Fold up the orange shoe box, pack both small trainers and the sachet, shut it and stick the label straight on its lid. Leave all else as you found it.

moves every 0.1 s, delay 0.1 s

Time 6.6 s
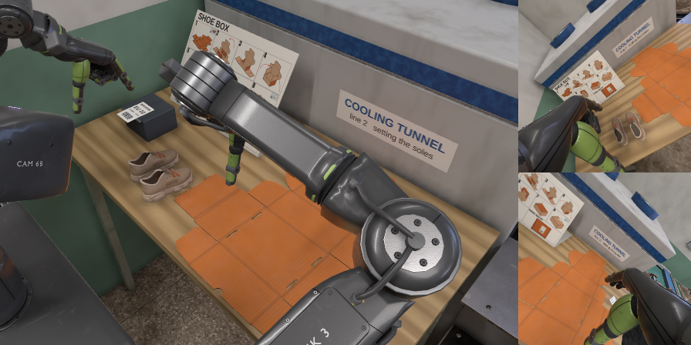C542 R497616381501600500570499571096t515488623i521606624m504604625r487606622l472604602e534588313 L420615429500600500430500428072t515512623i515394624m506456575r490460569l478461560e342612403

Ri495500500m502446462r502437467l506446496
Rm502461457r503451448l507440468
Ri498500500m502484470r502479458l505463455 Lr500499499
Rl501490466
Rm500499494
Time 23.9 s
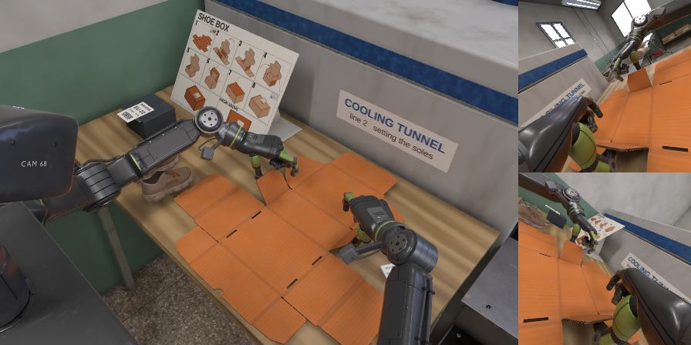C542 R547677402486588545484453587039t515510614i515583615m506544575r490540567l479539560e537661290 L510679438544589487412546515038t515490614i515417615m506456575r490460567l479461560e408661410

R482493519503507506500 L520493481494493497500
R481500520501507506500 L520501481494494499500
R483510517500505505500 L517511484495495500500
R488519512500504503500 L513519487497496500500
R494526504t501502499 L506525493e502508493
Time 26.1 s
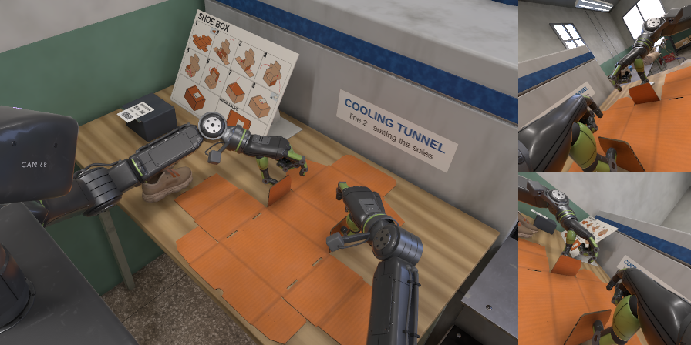C542 R544674405484586548490450586038t515510614i515583615m506544575r490540567l479539560e536662291 L514677435548586485414550509039t515490614i515417615m506456575r490460567l479461560e408663409

R510481478494500500500 L479482508501500506500
R506483476494500499500 L477484505501500506500
R495492468493498497500 L468492494503502507500
R482501459492495495500 L459501481505505508500
R474506454491494494500 L454507474506506509500
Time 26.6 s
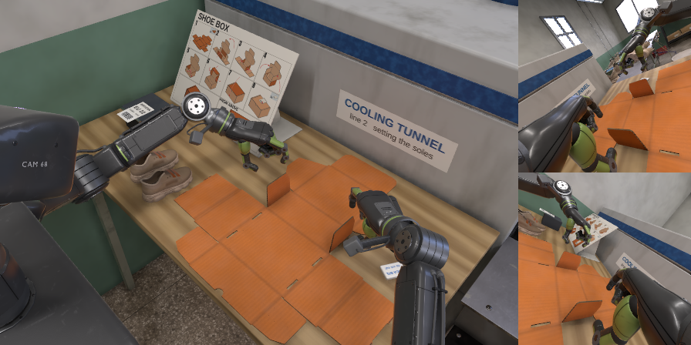C542 R547668392486591539487459590038t515510614i515583615m506544575r490540567l479539560e542657282 L501671438539591487409540512039t515490614i515417615m506456575r490460567l479461560e399658413

R473507454491494494500 L454508473506506509500
R471509456493495495500 L457511471505505507500e456494496
R469512459496496497500 L460513468503503504500
R466515461 L461515465501502502500
R465516463499499500500 L463516464
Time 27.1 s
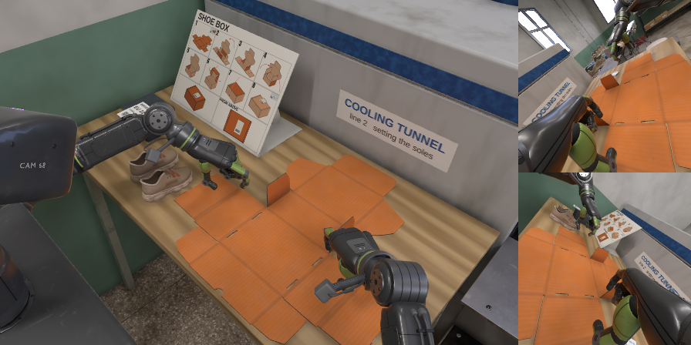C542 R533673368493596526475473593038t515510614i515583615m506544575r490540567l479539560e543657262 L477676424526596494406526523039t515490614i515417615m506456575r490460567l479461560e375656411

R464517463 L464517464
R467515466e492495465 L467516467499500501500
R480509479 L479510479
R493503492 L493503492
hold
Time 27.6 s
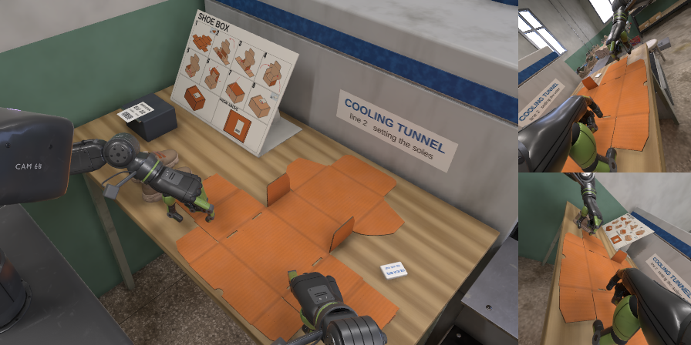C542 R516681351493596526474473593038t515510614i515583615m506544575r490540567l479539560e539656244 L460684407525597494406525524039t515490614i515417615m506456575r490460567l479461560e353649404

hold
hold
L499499499
R499506500 L500506499
R500518501 L502518499
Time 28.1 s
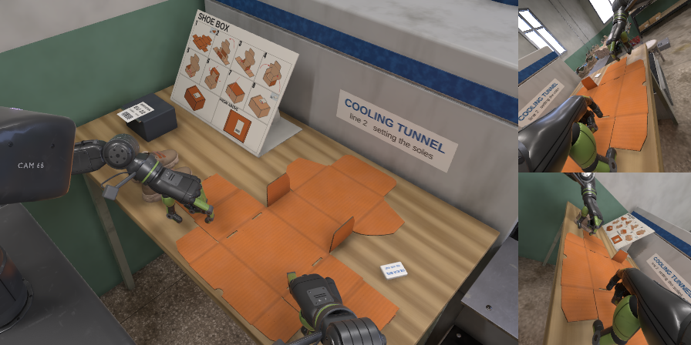C542 R517682351493596525474474593038t515510614i515583615m506544575r490540567l479539560e539656243 L460684407524597494406525524039t515490614i515417615m506456575r490460567l479461560e353649404

R500522501 L503522499
R499517501 L502517498
R497509502 L502509497
R495503504 L504502495
R494500505 L506501493
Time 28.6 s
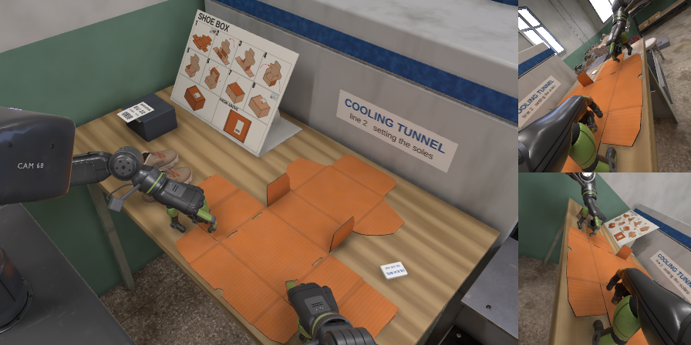C542 R516690352493596525474474593038t515510614i515583615m506544575r490540567l479539560e537659244 L461692406524597494406525524038t515490614i515417615m506456575r490460567l479461560e354653402

R494499506 L507501493t501500500
R495496504 L505499493
R497492502 L503494495
R500491499t502502500 L504492493t503499500
R504493494 L507493490t504498500
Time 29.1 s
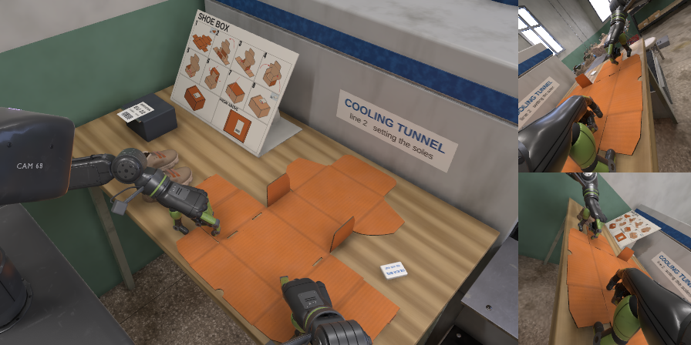C542 R514689354493597525474474593040t513508614i515583615m506544575r490540567l479539560e537661247 L463692404524597494406524524040t513492614i515417615m506456575r490460567l479461560e356655403

R507496489t504503499 L510496486
R508497488t504503499 L511496484t504496499
R508497488t504504499 L511496484
R508497488t504504499 L511497484t504495498
R505493492 L510493486t504495498
